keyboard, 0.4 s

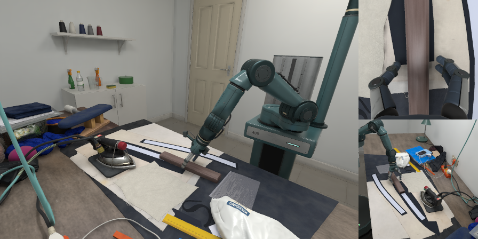R 56 455 676, -38 91 19, 53 5 85, 67, tips 0 -42 122, 10 40 123, -10 40 123. Camera 485, 1 36 93, 100 -3 0

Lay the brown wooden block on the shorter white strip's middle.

> f8 w1
